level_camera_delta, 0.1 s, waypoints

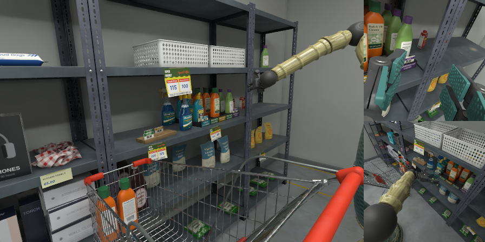R 466 80 1344, 2 25 97, 100 0 -2, 57. Base. Camera 709, -1 21 98, 100 4 0

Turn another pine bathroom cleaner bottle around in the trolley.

R500500500 B500500532
